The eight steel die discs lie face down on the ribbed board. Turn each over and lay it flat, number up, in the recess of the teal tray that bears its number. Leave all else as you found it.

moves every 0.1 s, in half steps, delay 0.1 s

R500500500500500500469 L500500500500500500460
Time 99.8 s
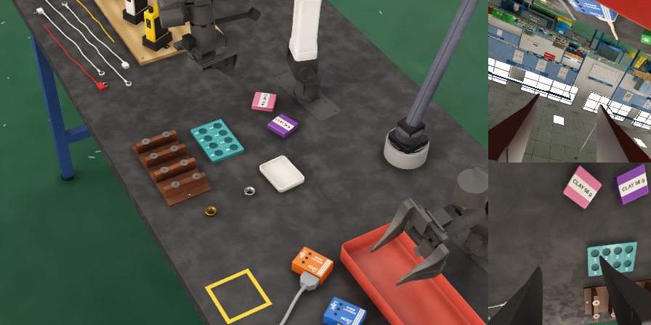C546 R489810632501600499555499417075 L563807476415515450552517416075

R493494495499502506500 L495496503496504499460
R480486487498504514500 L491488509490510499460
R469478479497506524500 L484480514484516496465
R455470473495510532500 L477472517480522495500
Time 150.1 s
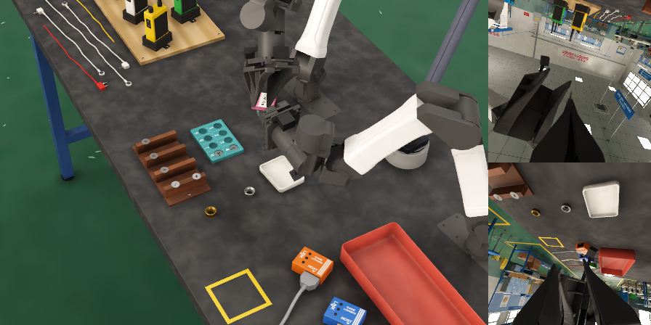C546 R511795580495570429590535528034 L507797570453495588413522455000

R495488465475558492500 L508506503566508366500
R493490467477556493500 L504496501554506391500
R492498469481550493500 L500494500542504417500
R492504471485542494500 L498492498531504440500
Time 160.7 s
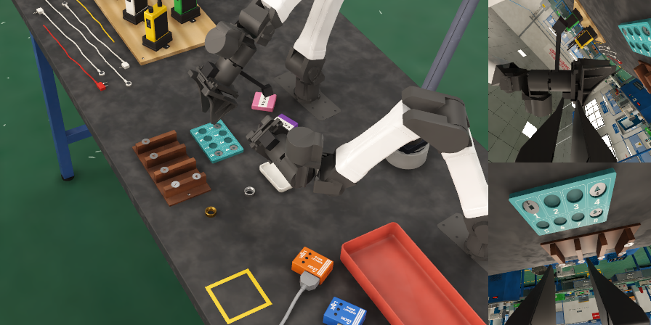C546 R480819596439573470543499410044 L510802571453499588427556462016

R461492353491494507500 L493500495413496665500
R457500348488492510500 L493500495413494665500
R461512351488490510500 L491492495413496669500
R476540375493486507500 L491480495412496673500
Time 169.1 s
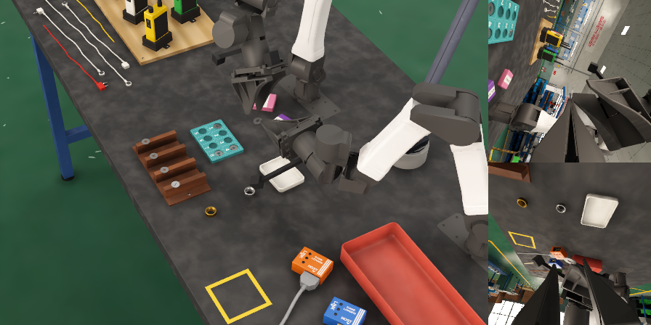C546 R506796577517581443570531565034 L508801570454499589474405485000

R500492516475560492500 L504488499588506327500
R506496513477562495500 L510498501589506321500
R511498510479562495500 L514498504591508321500
R514500502479562495500 L514500504591508319500
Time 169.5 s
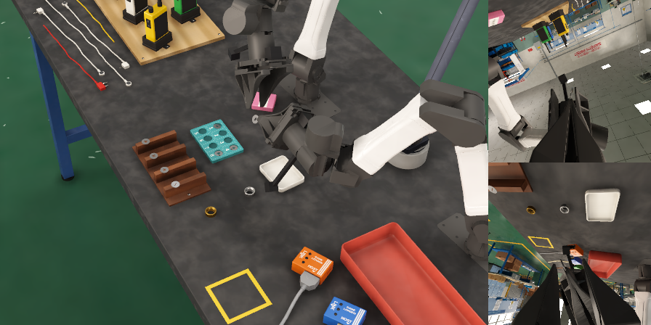C546 R508795580504574433584533543034 L507799569453497588422454457000

R517500496477562493500 L513506506591508319500
R513498492475564492500 L512518504589510317500
R508496487473566492500 L512522504582510324500
R505492480473564492500 L512516502576510339500
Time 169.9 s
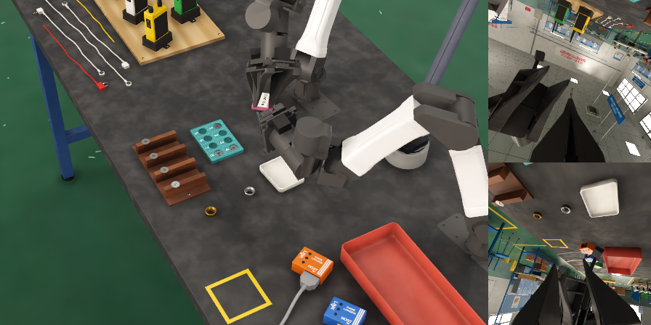C546 R512796581491569428592533520034 L507798570453496588416533457000

R500488476473564492500 L508506501566508366500
R496486473473564492500 L506500501554506391500
R492490471475562492500 L502498500542504417500
R490494472477560493500 L498494498531504440500
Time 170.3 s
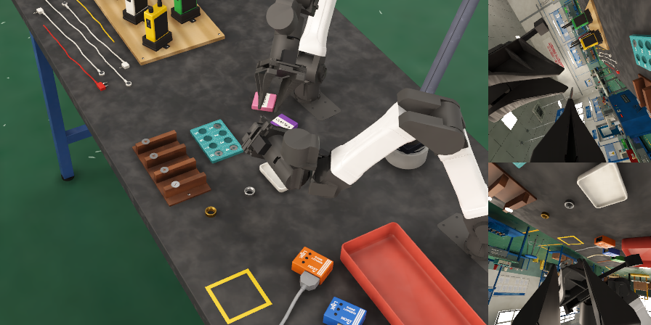C546 R515795578476563426595531495034 L509800570453498588452584476000

R488500474481554493500 L496492497522502461500
R488504474485546494500 L493492495516502474500
R488494474486532496500 L493494495
R492478475486518498500
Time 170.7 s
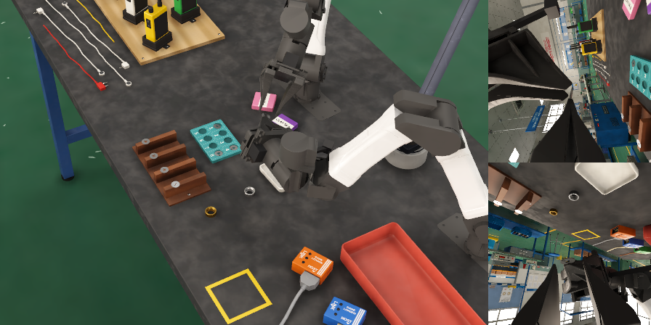C546 R515795574463558428593527474034 L509799571454499589470594486000

R493472481
hold
hold
hold
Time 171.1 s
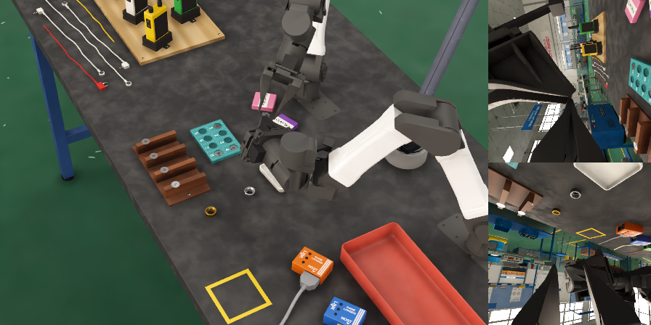C546 R514794573460557428592525469034 L509799571454499589473595487000

hold
hold
R494484489494506501500
R491486491
R491486491496508501500
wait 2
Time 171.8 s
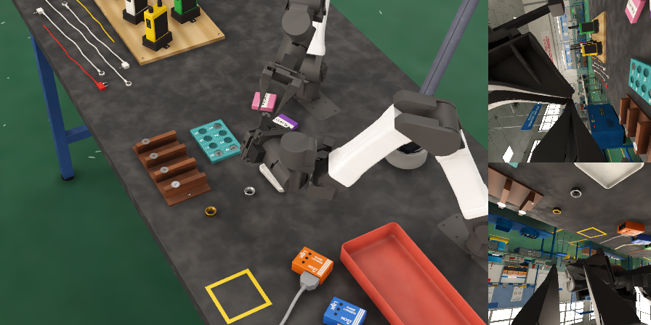C546 R514794573459557429591525468034 L509799571454499589473595487000

hold
hold
R497480490492502501482
hold
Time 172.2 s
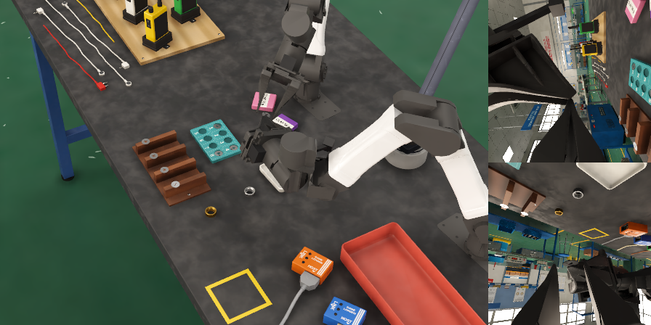C546 R513794573458557430591526467034 L509799571454499589473595487000

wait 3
R496482489494502501497
hold
hold
L492502497502502500516
hold
hold
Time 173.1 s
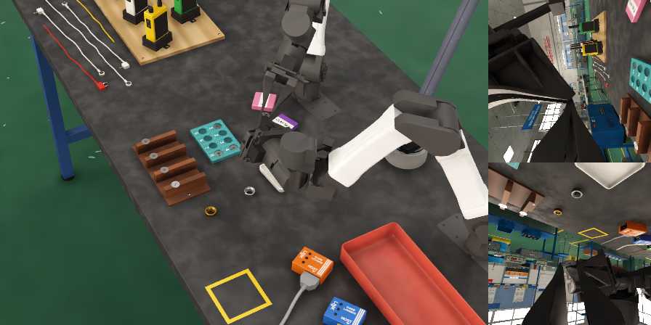C546 R513794573458557429591525467018 L509799571454499589473595487000

hold
R497494504498504500500
R500514530502504498500
R498532552505508495500
R494548572503510490500
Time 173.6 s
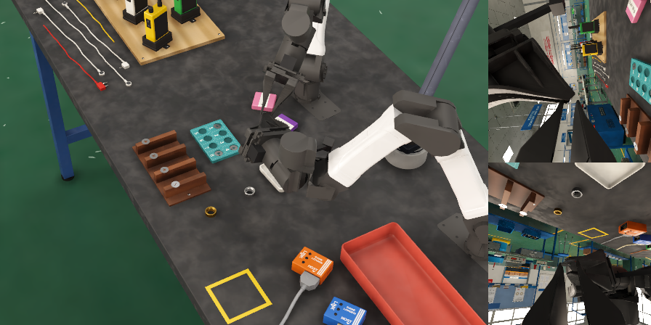C546 R513794573458557429591525466018 L509799571454499589473596488016

R483564578502516484500
R468568570499520482500
R452570554497524479500
R440570538495526481500
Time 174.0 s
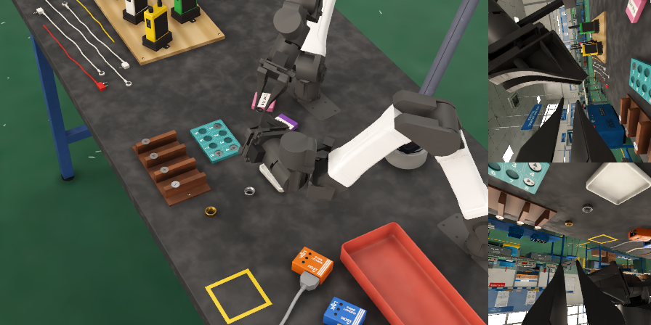C546 R509801584454558433588521458018 L509799571454499589473596488016

R428570526492526483500
R422570521492526485500
R416574520494528485500
R418574522494530487500
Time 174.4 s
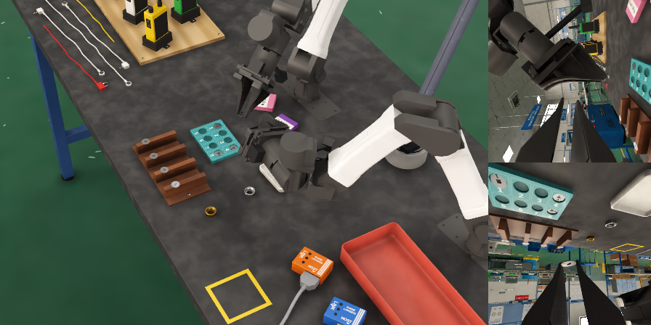C546 R500810590449563441583515446018 L509799571454499589473596488016

R418572520492532487500
R420572521490534486500
R424572519490538484500
R432570520492542485500
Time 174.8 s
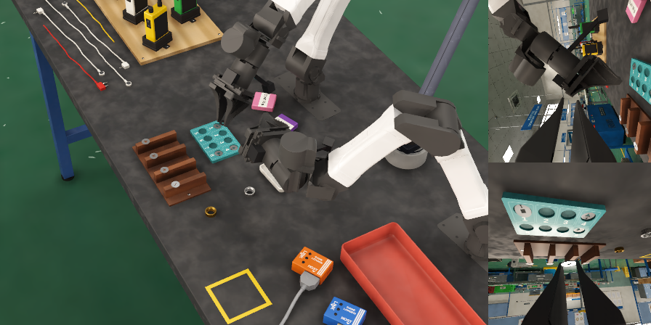C546 R487823596445568452572509431018 L509799571454499589473596488016

R439556513492544487500
R444538508491544491500
R453522501493542493500
R465512493495534495500
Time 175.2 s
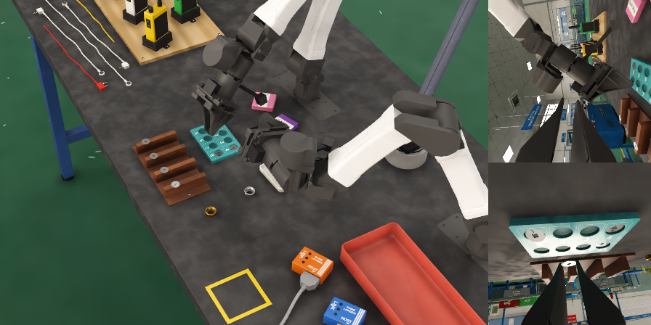C546 R480832599444573461559503419018 L509799571454499589473596488016

R472502486494526497500
hold
R480488485
hold
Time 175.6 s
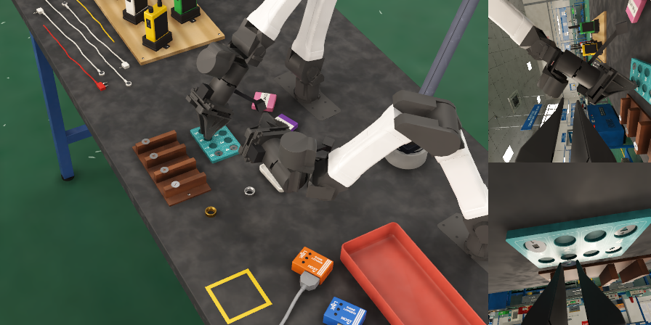C546 R478835599443575467550500413018 L509799571454499589473596488016

hold
R493492493498504500500
R500496498499506496500
R502498498
R502498498499508494500
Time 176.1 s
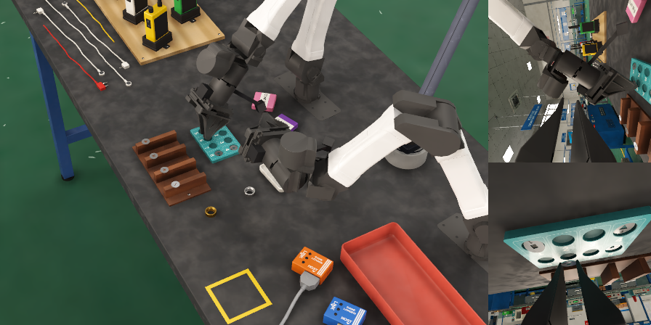C546 R478835599442575468548500412018 L509799571454499589473596488016

R502498498
R500498498
hold
hold
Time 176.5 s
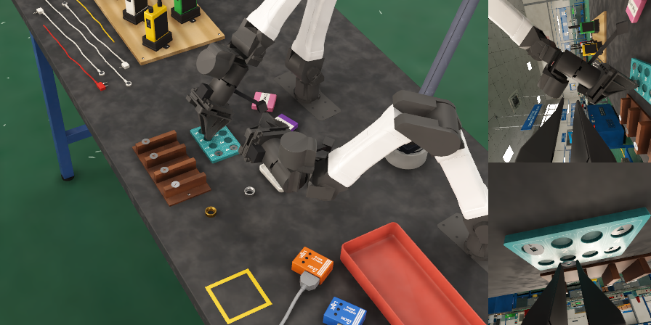C546 R479835599443576468547498412018 L509799571454499589473596488016

hold
R496496497500502500508
hold
hold
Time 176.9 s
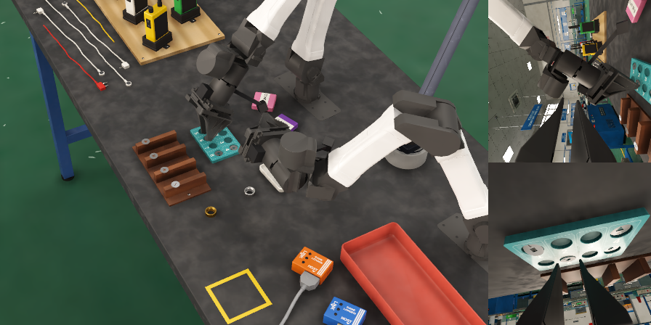C546 R479835599443576468546498411026 L509799571454499589473596488016

hold
R496490499500504500500
R497478506502506500500
R502472516504508501500
R510470530506508501500
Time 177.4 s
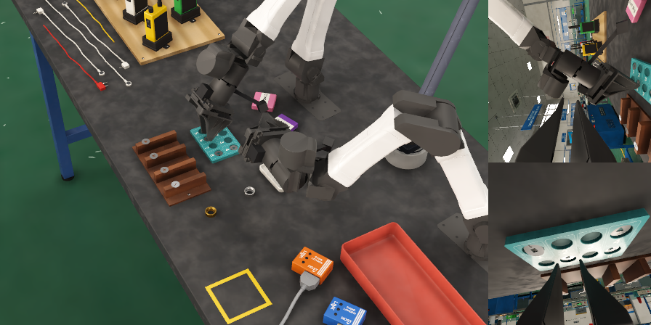C546 R479835599444577469546498411026 L509799571454498589473595488016

R516474543506506503474
R522484554504504501500
R522498558504504503500
R519514553504504503500
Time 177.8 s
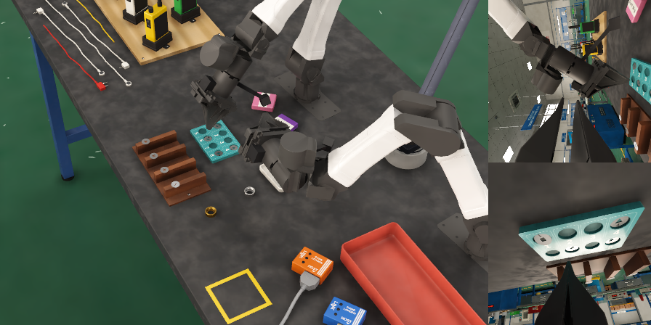C546 R480831602441575471544499410000 L509799571454498589473595488016

R521528539504504499500
R519534521505504497500
R513530510503504496500 L494504497
hold
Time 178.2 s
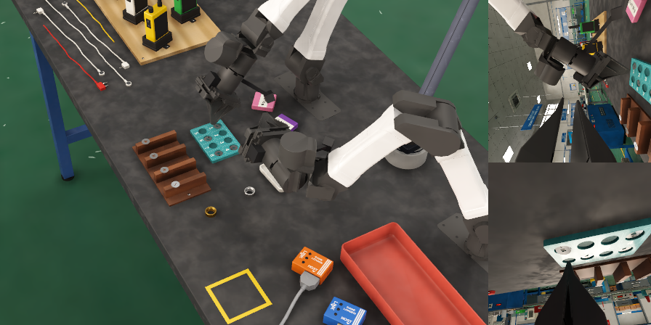C546 R483834609441576474541501409000 L509799571454498589473595488016

hold
hold
hold
hold
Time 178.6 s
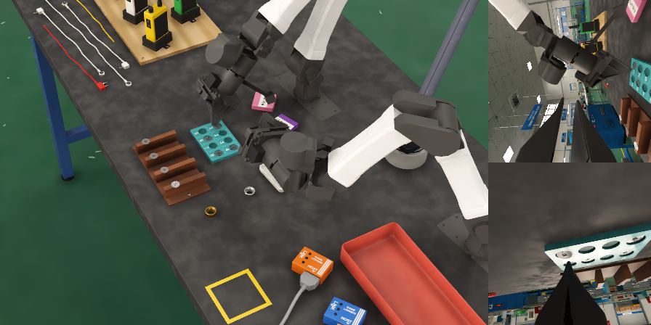C546 R483834609440576474541501409000 L509799571454498589473595488016

hold
R500512502
R496516499
R498518500
R498520502
R500512502498502502500
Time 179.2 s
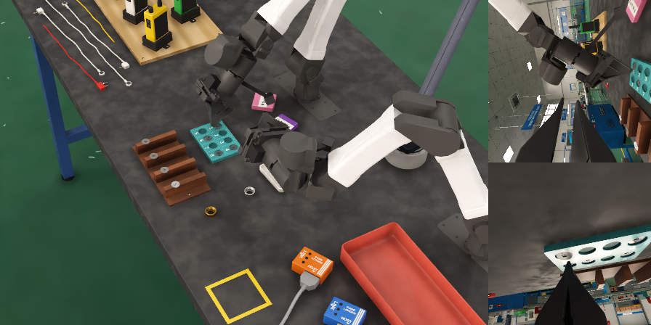C546 R482835608441576474541501409000 L509799571454498589473595488016

R503506505497502504500
R509508509500500500500
R516510514501498496500
R518512515503496494500
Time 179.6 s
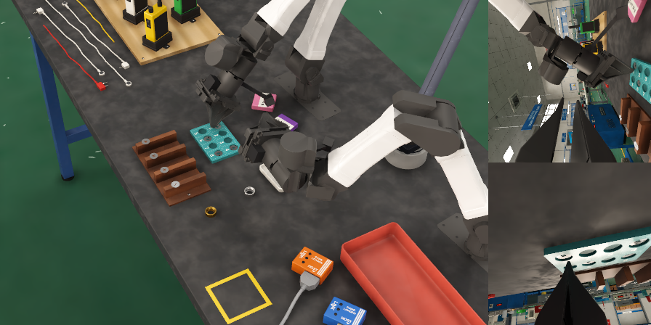C546 R482836609440576474541501409000 L509799571454498589473595488016

R518512515
hold
hold
R511484508 L498512500494498511500
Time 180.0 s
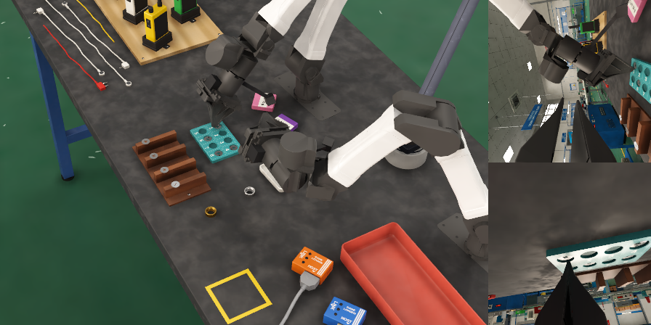C546 R483836609441576474541501409000 L509799571454498589473595488016

R504458503500498498500 L502520502486496524500
R487430494 L502520502467496560500
R458406482498498502540 L502520502448496595500
R426404465497498506540 L502512500433496626500
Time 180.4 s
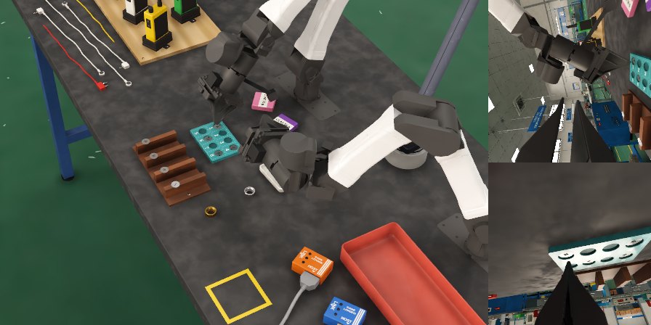C546 R483833609442577474542501409000 L509801571453499588464592482016

R407422456497498504540 L502496502424498647500
R396454450500498502520 L502484502418498660500
R388472447500498500500 L498484502415498665500
R379484446497498504500 L496492497413496665500
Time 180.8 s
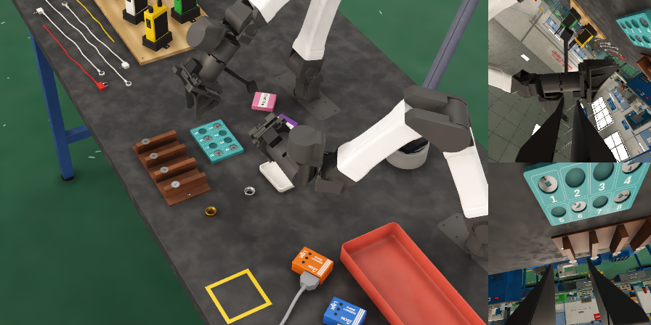C546 R469820602438574472542500409045 L510802571454499589422548460016

R369490442497498510500 L494498497413496665500
R365502440494498513500 L491498495413494665500
R371518443 L491492495413496669500
R399546455497498508500 L489480494412496673500
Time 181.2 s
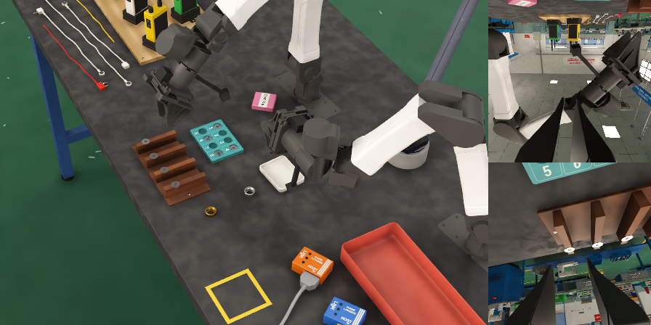C546 R455820596438573472541500409045 L511804571454500589412483455016

R433568472497500504500 L489468494414496673500
R465572489500500500500 L491460495424498661500
R486562498500498498500 L492456497435498642500
R493544503 L494462497452498606500
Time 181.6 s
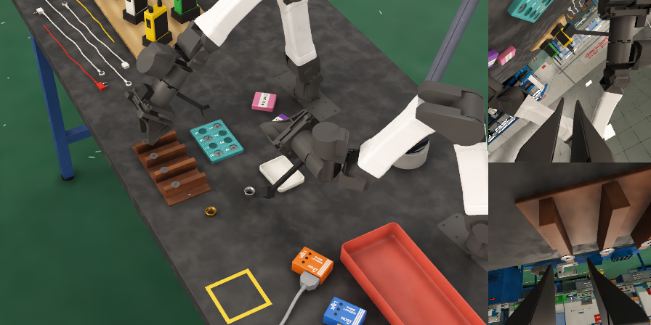C546 R445828590438573472541501409045 L510806571454503589446420474016

R499532506
hold
hold
L502506502494498513500
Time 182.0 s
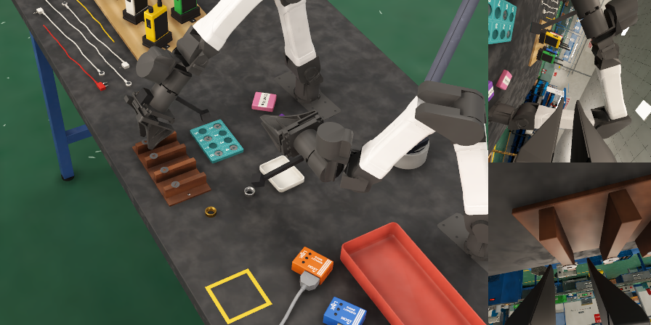C546 R444831590437573472542500409045 L509800571453500588484402491016

hold
hold
R501522504503500496472
hold
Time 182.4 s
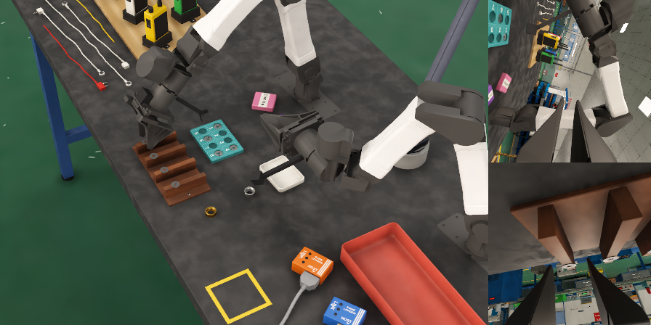C546 R444831590437572471542500409045 L509799570453499588488401492016

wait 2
R503520505503500496497
hold
R503518505503498496500
R504502503502490500500
R504482499502482502500
R505462497499474504500
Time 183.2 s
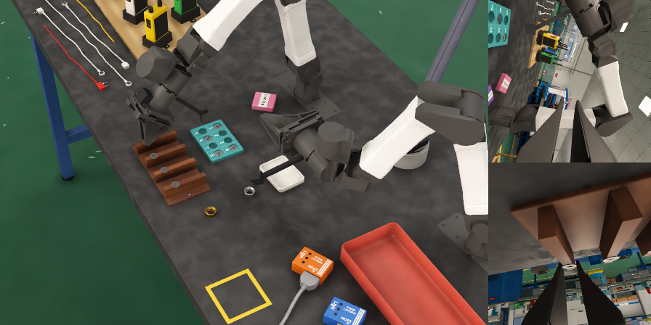C546 R444831590437572471542500409018 L509799570453499588488401492016

R507442495499468508500
R522418489497458510500
R537398481496450514500
R559394470496442514500
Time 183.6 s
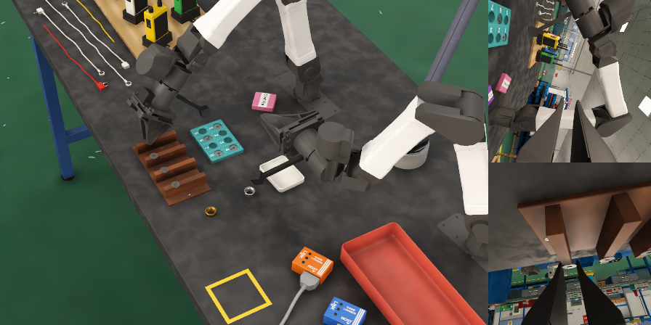C546 R445829590440572466551502414018 L509799570453499588488401492016

R578404465498438514500
R597422462501436510500
R613442460503434507500
R624456455504432503500
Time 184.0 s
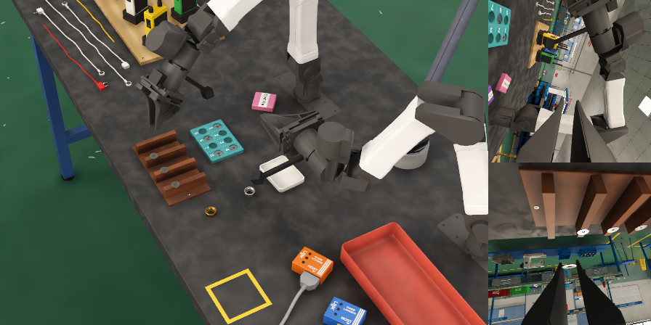C546 R451815586444567451569505427018 L509799570453499588488401492016

R628464456506432503500
R624458455505434505500
R618448453503436508500
R614438452500436512500
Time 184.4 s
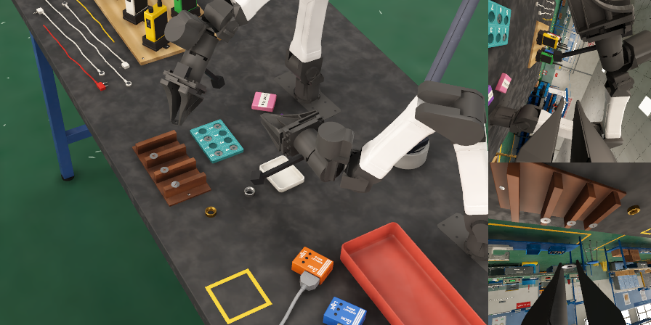C546 R466806579457565437586508450018 L509799570453499588488401492016

R608432453498436514500
R604430453498436516500
R602428450496438516500
R603428448495436518500
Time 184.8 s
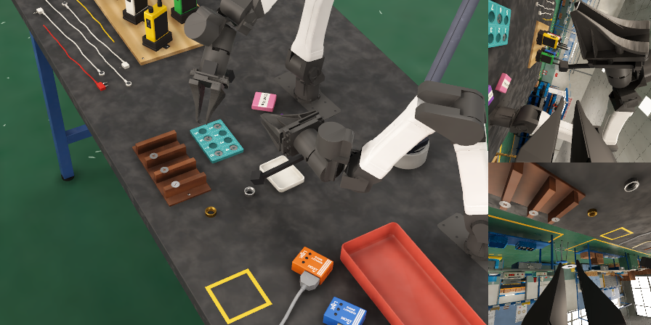C546 R480800573472563428596513475018 L509799570453499588488401492016

R606434449498436516500
R605444447498436514500
R603452444500436512500
R597460441501436510500
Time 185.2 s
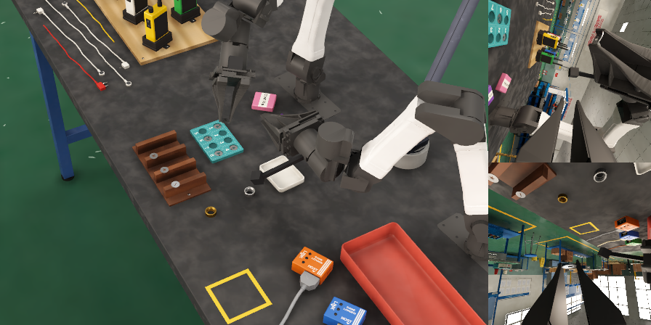C546 R493792565489561421598519501018 L509799570453499588488401492016

R588468440503438510500
R567480443503444508500
R547490452503454507500
R531496470
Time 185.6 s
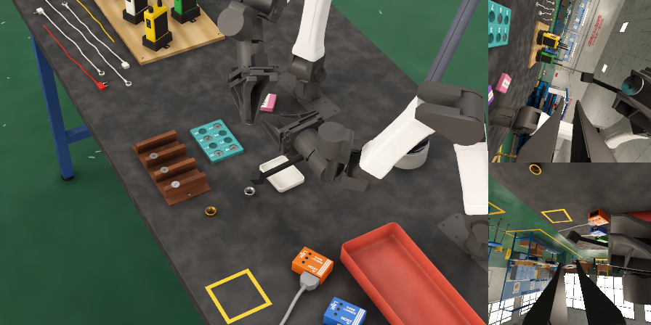C546 R505786556507560420593525527018 L509799571453499588488401492016

R519496483502478502500
hold
hold
hold
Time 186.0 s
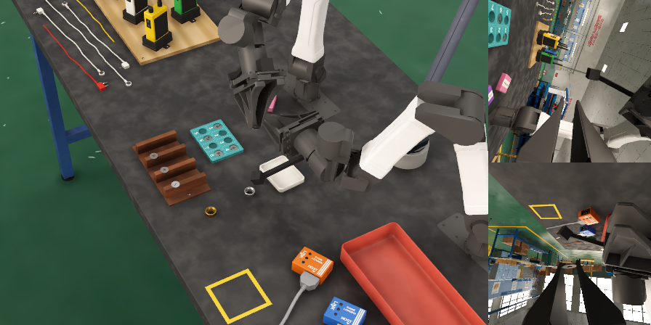C546 R508786553514561422589527537018 L509799570453499588488401492016

hold
R505500505504486501500 L502512502495498507500
R500502514509480505500 L502512502492498515500
R495504523513474508500 L502510502489498521500
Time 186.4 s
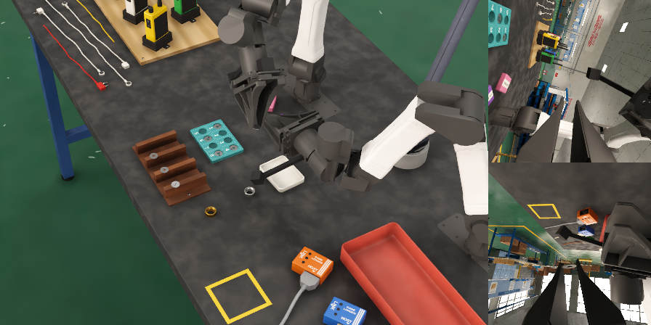C546 R508786553515561422588527539018 L509799570453499588488401492016

R491506533515468508500 L503510505486500526500
R481510550518462513500 L503512505481500534500
R476516569522454517500 L505514505478500541500
R479530586527450520500 L511514508475502547500
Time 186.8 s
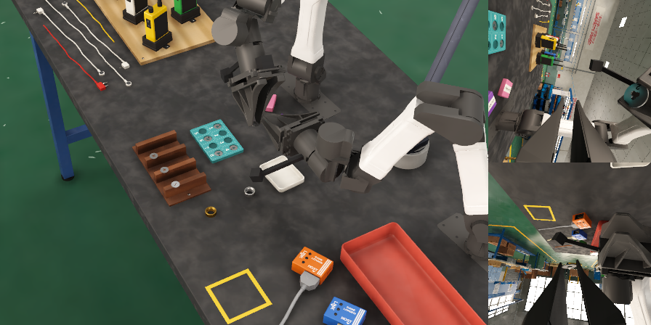C546 R507786555519565426583529547018 L509799570453498588496400496016

R488544597531448521500 L514516512473506549500
R509554602535446521500 L516516512476506543500
R527556595535448523500 L516516514481506536500
R541552569533452523500 L514514512486506526500
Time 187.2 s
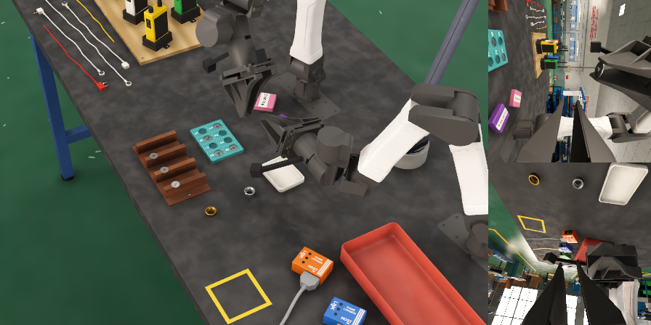C546 R502789567526575439569530566018 L509799571453499588516401507016

R548546543527460520500
R546524517516472516500
R539502496502484514500
R523494493
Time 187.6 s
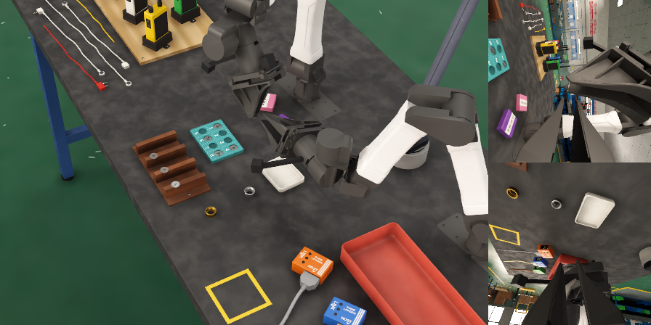C546 R508797573530584455552524582018 L510799571454499589525404512016

hold
hold
hold
hold
